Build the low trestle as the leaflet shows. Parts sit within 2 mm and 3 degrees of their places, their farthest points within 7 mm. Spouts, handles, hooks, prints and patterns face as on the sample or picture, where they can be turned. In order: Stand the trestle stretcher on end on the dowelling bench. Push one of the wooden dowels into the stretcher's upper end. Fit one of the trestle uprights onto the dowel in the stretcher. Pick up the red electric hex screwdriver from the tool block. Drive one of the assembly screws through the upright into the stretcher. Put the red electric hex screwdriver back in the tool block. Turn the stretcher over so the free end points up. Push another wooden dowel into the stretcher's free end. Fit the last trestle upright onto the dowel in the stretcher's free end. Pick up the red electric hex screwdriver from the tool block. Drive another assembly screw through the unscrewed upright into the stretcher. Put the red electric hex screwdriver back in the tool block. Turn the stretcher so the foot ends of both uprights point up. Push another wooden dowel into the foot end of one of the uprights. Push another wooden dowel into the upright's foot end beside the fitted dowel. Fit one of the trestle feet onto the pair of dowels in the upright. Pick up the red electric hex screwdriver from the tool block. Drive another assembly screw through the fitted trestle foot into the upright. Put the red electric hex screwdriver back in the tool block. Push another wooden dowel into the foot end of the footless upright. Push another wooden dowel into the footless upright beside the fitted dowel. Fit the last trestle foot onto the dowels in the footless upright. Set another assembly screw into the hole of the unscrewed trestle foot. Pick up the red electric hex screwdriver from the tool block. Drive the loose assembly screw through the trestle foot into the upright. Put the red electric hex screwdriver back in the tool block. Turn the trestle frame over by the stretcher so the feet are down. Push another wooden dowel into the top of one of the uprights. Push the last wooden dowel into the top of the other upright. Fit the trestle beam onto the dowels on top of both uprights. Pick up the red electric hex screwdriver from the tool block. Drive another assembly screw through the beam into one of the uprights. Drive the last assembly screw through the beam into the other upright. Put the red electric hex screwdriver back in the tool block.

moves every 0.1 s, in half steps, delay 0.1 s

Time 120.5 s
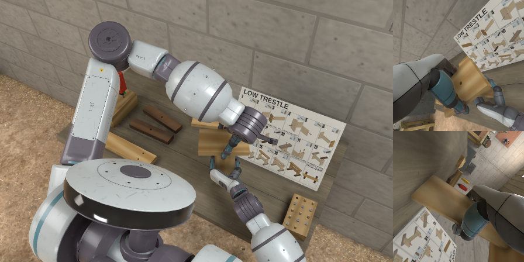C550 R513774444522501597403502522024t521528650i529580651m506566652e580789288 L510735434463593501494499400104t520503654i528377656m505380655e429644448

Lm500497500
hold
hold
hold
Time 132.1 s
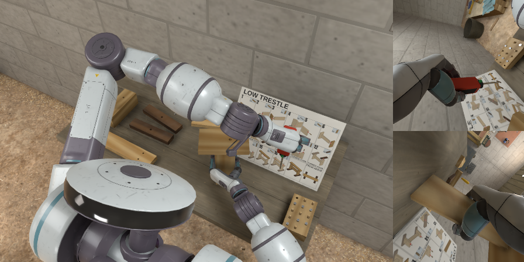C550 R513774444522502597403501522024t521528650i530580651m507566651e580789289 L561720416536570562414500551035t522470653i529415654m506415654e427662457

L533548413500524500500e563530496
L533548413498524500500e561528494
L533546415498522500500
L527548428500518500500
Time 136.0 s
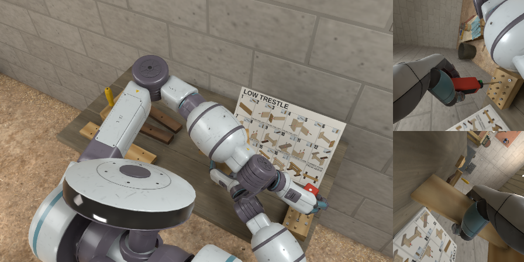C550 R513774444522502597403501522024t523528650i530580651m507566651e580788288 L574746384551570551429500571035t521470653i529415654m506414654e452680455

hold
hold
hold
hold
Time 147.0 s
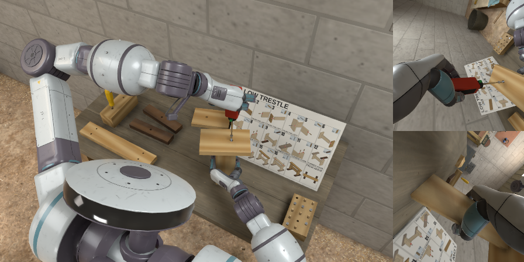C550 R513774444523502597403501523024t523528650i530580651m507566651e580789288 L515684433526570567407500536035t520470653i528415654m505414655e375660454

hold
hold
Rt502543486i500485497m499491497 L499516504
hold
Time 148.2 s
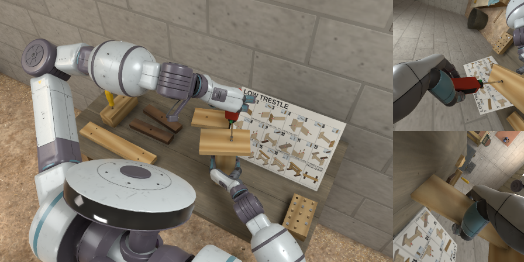C550 R513774444523502597403501523025t522528650i530581651m506566652e580789288 L515686434525570567406500535035t522470653i529415655m505415654e375660454

hold
L500510502
L500510502
L500510502
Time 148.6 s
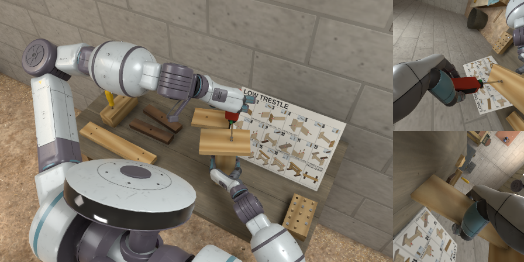C550 R513774444523502597403501523025t522528650i530581651m506566652e579790288 L515687434525570567406500535035t522470653i530414655m505415654e376660454

hold
L502510500
Lt503451480m502518493
hold
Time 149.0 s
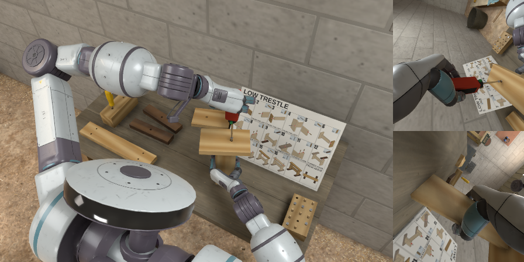C550 R513774444524502597403501524025t522528650i530581651m506566652e579790288 L515687434524570567406499534035t523470653i530414655m505415655e376660454

L500508502
L500508502
hold
L500508500
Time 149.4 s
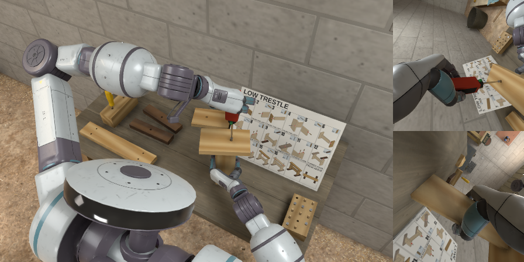C550 R513774444524502597403501524025t522528650i530581651m506566652e579790288 L515687434524570567406499534035t523470653i530414655m506415655e376661454

hold
hold
L502506500
L502506500
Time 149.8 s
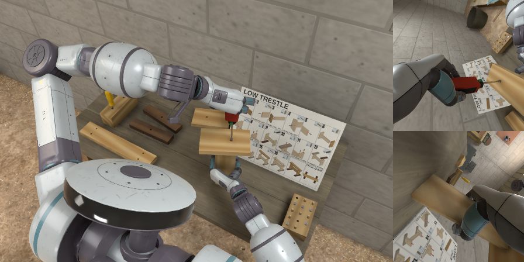C550 R513774444524502597403501524025t522528650i530581651m506566652e579790288 L515688434524570567406499534034t524469653i530414655m506415655e376661454

L500506500t501452480
L500506500
hold
L500506498
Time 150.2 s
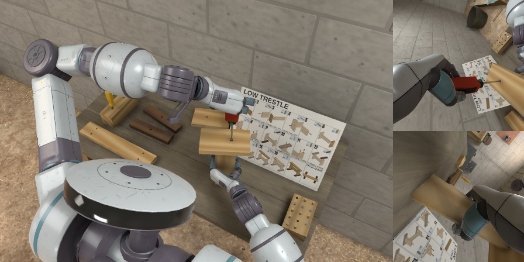C550 R513774444524502597403501524025t522528650i530581651m506566652e578791288 L515688434524570567406499534034t524469653i530414655m506415655e376661455

hold
hold
L502504500t499452480m501518492
L502504500
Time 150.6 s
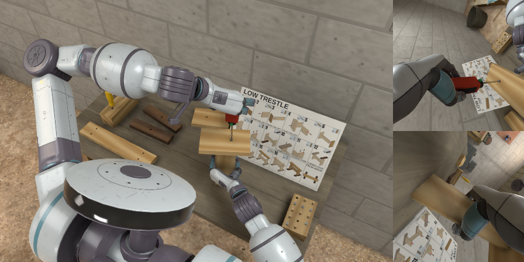C550 R513774444525502597403501525025t522528650i530581651m506566652e578791288 L515689434523570567406499534034t524469653i530414655m506415655e376661455

hold
L500504500
hold
hold
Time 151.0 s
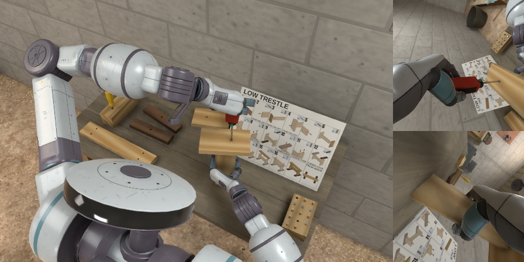C550 R513774444525502597403501525025t522528650i530581651m506566652e578791288 L515689434523570567406499534034t524469653i530414655m506415655e376661455

L500502498
L500502498
L500502500
L502502500
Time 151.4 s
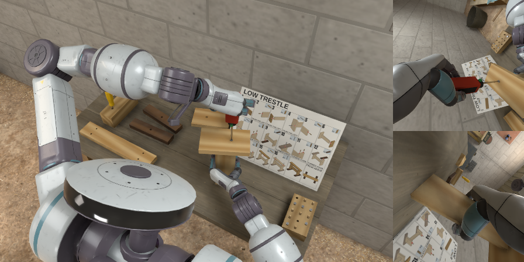C550 R513774444525502597403500525025t522528650i530581651m506566652e577792288 L515690434523570567406499533034t524469653i530413655m506415655e376661455

L502502500t497453480
L500502500
Rt501542486m500491496 L500502500
L500502498
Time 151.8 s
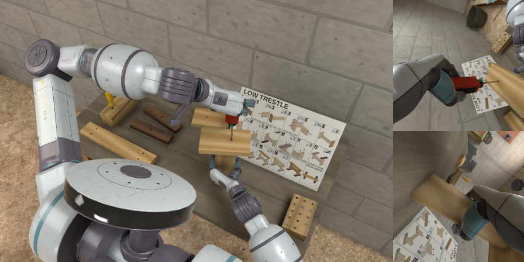C550 R513774444525502597403500525025t522528650i530581651m506566652e577792288 L515690434523570567406499533034t524469653i530413655m506415655e376662455

hold
Ri500483496m501494499 L500502500
Rt503526492i499477493m502483495 L500504502
Rt502515497i499475492
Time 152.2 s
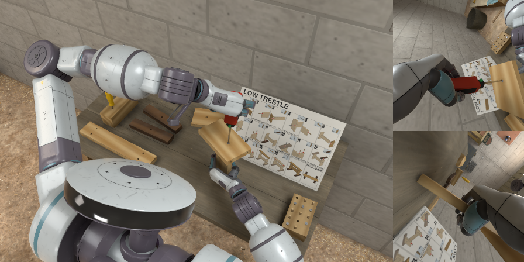C550 R513774445524502597403501524000t521558641i531580652m505566653e579790288 L515691434525571566406500535035t521469652i530414655m506414655e376662455

Rt502513497m502481492
hold
Rm503479490 L500504502
Lt501453481m500521491
Rm502478489
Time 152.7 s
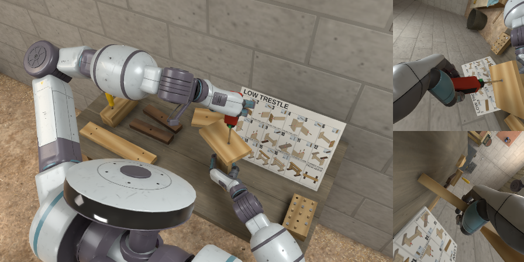C550 R513774444523502597403502523000t522556643i531580652m505566654e579790288 L515691434525571566406500535035t521469653i530414655m505414655e376663455

L501506502
Rt501514496
Rm502478488 L500506502
hold
L499508504
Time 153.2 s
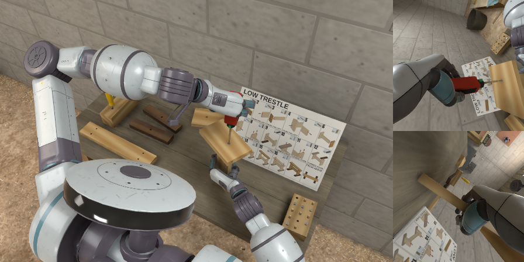C550 R513774444524502597403502524000t522554644i530579652m505565653e580790288 L515691433525571566406500535035t521469653i530414654m505414655e376663455

hold
L501508502502504500500
Rt501514496i499477492m503481491 L501508504
Rt504522489i499478491m501490496 L501514504
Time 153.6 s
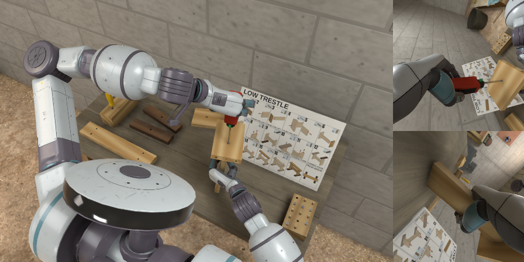C550 R512774444526502597403501526000t523557645i530568650m506553649e577791289 L514690434524570567406500534034t521467652i529412655m504413656e376662455

Rt505525488i499478491 Lt501456482i500539484m502522490
Rt505526487i501477490 L503516503
Rt505527486m501490494
Rt505528486i504475488
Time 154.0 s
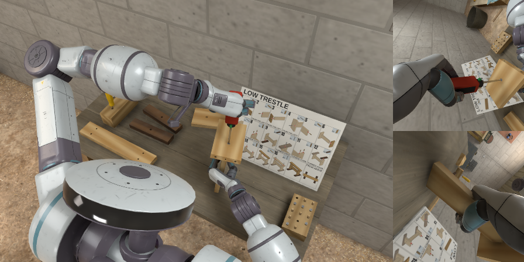C550 R512774444526502596403501526000t522557646i527568652m507553651e576793288 L515691433524570567406499534034t519467652i524412655m504413655e376662455

Rt505528485
Ri501475487m501491494
Ri501474487
hold
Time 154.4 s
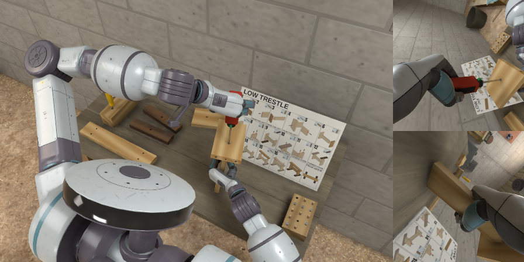C550 R512774444526502597403501526000t523558646i530568652m507553651e577792288 L515691433524570567406499534034t519468652i523412655m504413655e376662455

hold
hold
L503510505t503456483i506540484
hold
hold
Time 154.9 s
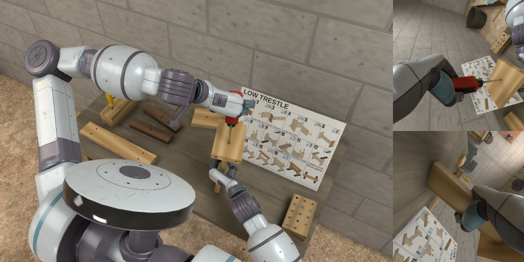C550 R512774444526502597403501526000t523557646i529568652m507553651e577792288 L515691434524570567406499534034t519468652i524412655m504413655e376662455

hold
L501502502500504498500
L501496502500500498500
L503496503500494498500
L504496501500490498500
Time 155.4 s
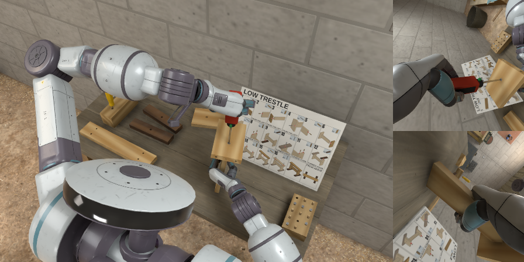C550 R513774445525502597403501525000t523558646i529568652m507554651e578791288 L515690434521570568405499530035t520468652i525413654m505414655e378661455

Rm501490493 L504496499500486498500e515482497
L504496499501486496500
L502496499501488496500t502453481i504537485
L500496500501490496500
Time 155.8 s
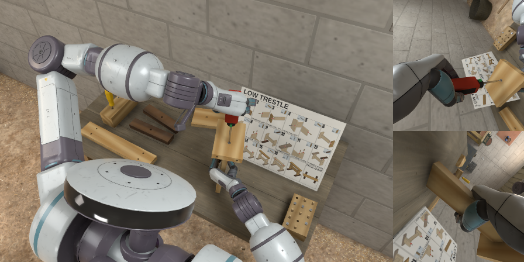C550 R513774445523502597403502523000t522558646i529568652m506553651e580790289 L515690434513571570402499519035t518470653i525415654m505415654e382657455

L500496500
Rt505527485 Lt504451480m501518492
Rm501491494 L500500500502500500500
Ri500473486
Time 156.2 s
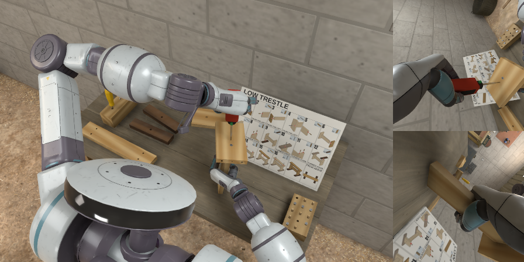C550 R513774444523502597403502523000t522559646i529569653m506553650e580789289 L515690434513570570401501517035t517471653i524416653m505416653e383657455

hold
Rt505527484
L498498500
L498496500500504502500
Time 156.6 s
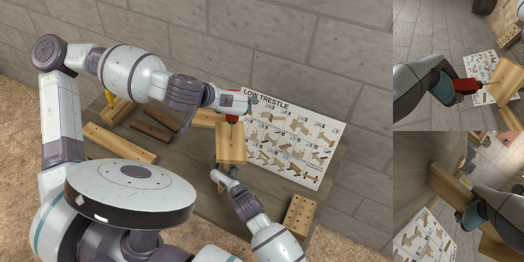C550 R513774444522501597403502522000t523559646i529569653m507553650e581789289 L515690434512570571401500517035t517471653i524416653m505416653e383657455

Rt504525486i500475488m501492495 L498494500500510502500
Rt503519489i500480490m500494496 L498494500500512500500
Rt502512493i501484493m500496498 L498492500500508500500
Rt501506496i500489495m499498499 L498488500498504500500t506450480m501517493
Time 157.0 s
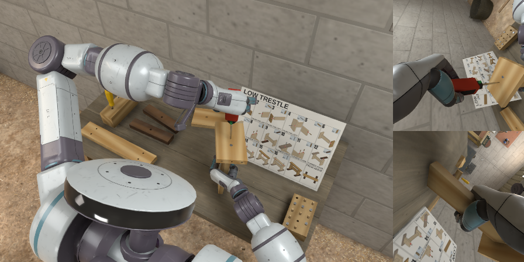C550 R513774444522501597403502522000t524558646i533568653m507554651e581789289 L515689434517570570403499524035t517471653i524416653m505416653e381658455

Rt499499499i497495498m498500500 L500484498
Rt498493502i498499500m500504502
Rt501508497i499490496m500499500
Rt503524487i499478489m501493496
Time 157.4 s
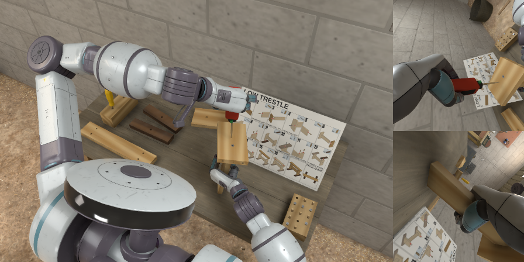C550 R513774444522501597403502522000t523556646i531568653m506553651e581789289 L515687434517570569403500524035t517471653i524416653m504416653e380658454

Rt504528484i499475487m501491494
hold
Rt505528485
Ri504474487m500491494
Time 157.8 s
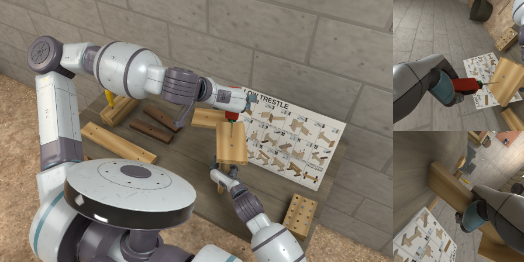C550 R513774444522501597403502522000t523558646i526569653m507553651e581789289 L515687434517570569403500524035t517471653i524416653m504416653e380658454

Rt504524486i503476488m500493495
Rt503518490i503481491m499495496
Rt502511493i503485493m499497498 Lt507450480m502516494
Rt500505497i501490496m497499500 L498484501e493488494
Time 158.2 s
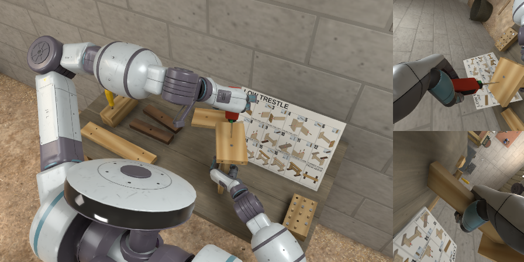C550 R513774444522501597403502522000t525558646i532568653m508554651e580789289 L515687434517570569403500524035t517471653i524416653m504416653e380658454

Rt498498500i498496499m496501501 L495466503
Rt498492502i498501501m499505503 L474466521502504500500
Rt497486504i499505502m499507504 L448480547500506500500
Rt497483505i500508503m500506504 L426492567500508500500e400548486
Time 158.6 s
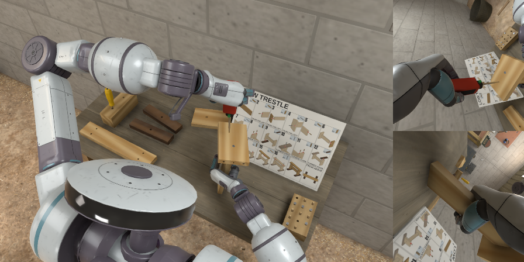C550 R513774444522501597403502522000t521547648i530571654m505558654e581789288 L508682441519570569404500527035t517471653i524416653m505416653e372660453

Rt498489503i500504501m500503501 L419496573500510500500e395548477
Rt502516495i500488495m501494497 L422500570500510500500e399552474
Rt505538484i499474488m502487492 L424502568500508500500e406554471
Rt506543479i499471485m502486491 L426506569500508500500e415554469
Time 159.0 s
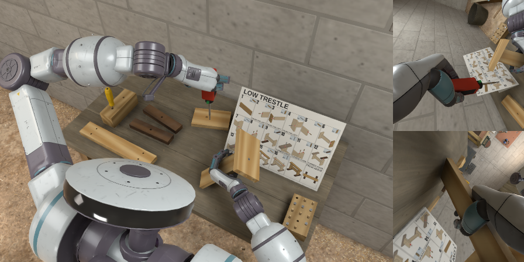C550 R513774445522501597403501522000t525548648i532569653m506553651e580789288 L493682454524570567406500534035t517471653i524416653m505416653e350671447

Rt502536481 L424512570500508500500e420550464
Rt500531484m500497498 L424520570500508500500t507449479m501516494
Ri501474487 L426524569500508500500
Rt501529485i502473487 L426530567500508502500
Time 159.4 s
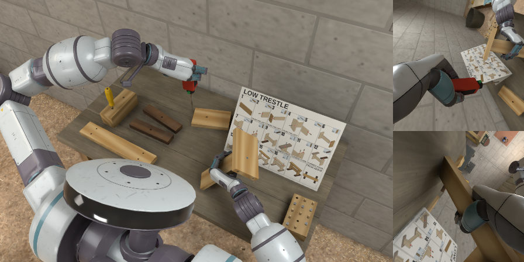C550 R513774445522503597403500522000t525554647i528568652m507546646e580789289 L475687471529570565409500541035t518471653i524416653m505416653e333683439

L428532567500508502500
Rt500529485m500499499 L429534565500508500500
Rt500530485 L429536565500508500500
Rt499530485 L427538565500508502500e461524464
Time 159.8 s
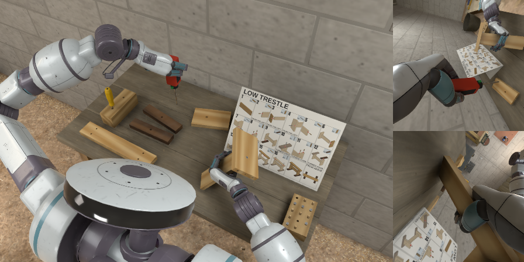C550 R513774445523503597403499523000t525555647i528569652m507546646e580789288 L459695486534570563412500547035t518471653i524416653m505416653e322692431

L429536565500508502500e467516467
Ri500472486 L429534565502508500500
L429536565502508500500
Rt498530484 L428538567500508502500t508449479m501515495
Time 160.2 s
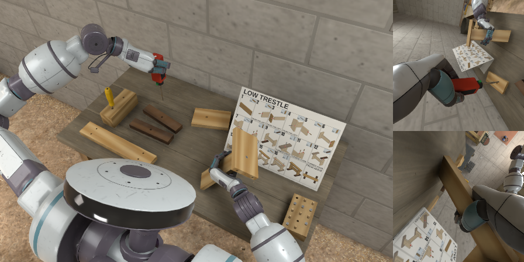C550 R512773445523503597403499523000t526555648i530569652m507546646e579790288 L443703500538570561415500553035t518471653i524416653m504416653e315696424

L428536567500508502500
L429536565500508502500
L429536565500508502500
L429536565500508500500
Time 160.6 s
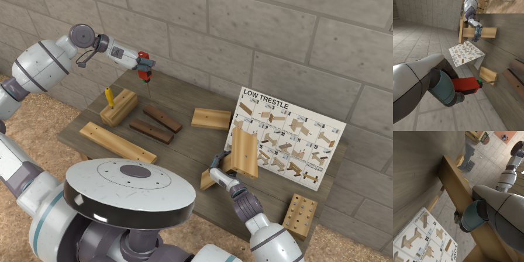C550 R513773445523503597403498524000t526555648i530569652m507546646e578790288 L429711513541570558419500558035t519471653i524416653m504416653e314698423

Rt496529484 L429538565500508500500
L429538565501508502500
L431536566501508502500
Re516486502 L431536566500508502500e516496518
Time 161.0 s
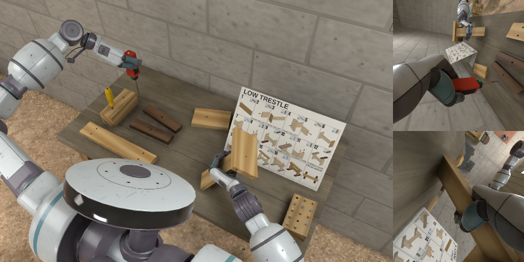C550 R512773445524503597403498524000t525555648i530569652m507546646e578790288 L412720529546570554424500565035t519471653i524416653m504416653e315700424

L431536566500508502500e521494524
L429534565501508502500e526498529
L431538566501508502500e533500535
L441540556500506502500
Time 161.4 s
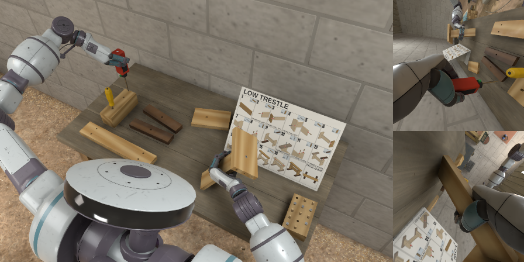C550 R512773445524503597403498524000t525555648i530569652m507546646e578791288 L398727541550570551428500569035t519471653i524416653m504416653e321699431

Rt495529484 L457542541500504502500
L476538523
L490532508
L500520500
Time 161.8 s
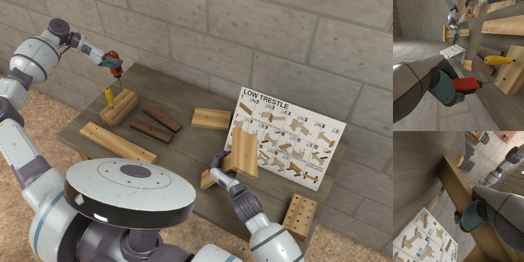C550 R512773445523503597403498524000t525555647i530569652m507546646e579791288 L392736547551570550430500571035t519471653i524416653m504416653e325701434

hold
Rt494529484
hold
L500498498
Lt506449479i505535486m501514496
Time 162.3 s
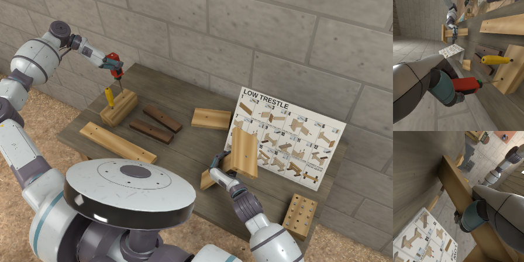C550 R512773445524503597403498524000t525555647i530569652m507546646e578791288 L392737547550570550429500571035t519471653i524416653m504416653e325701434

hold
hold
Rt493529485i499473487
hold
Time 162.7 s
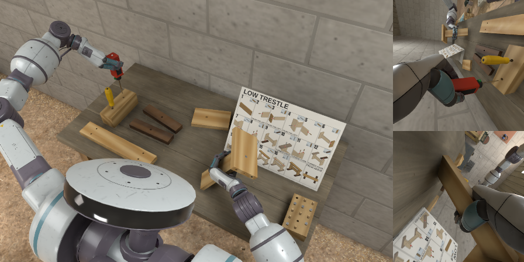C550 R512773445524503597403498524000t525555647i530569652m507546646e578791288 L392737547550570550429500571035t519471653i524416653m504416653e324701434

hold
Ri500471485m500498499
hold
Rt493529484 L501504496502500499500
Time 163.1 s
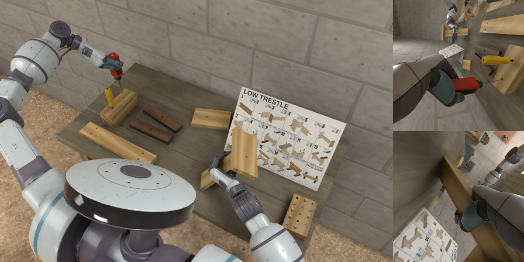C550 R512773445523503597403498523000t524555648i529569652m507546646e579790288 L392737547550570551429500571035t519471653i524416653m504416653e324701434

L500512490504500499500
L497520485504500499500
Rt492529484i499472486m501498498 L497520485505500497500
L500518490
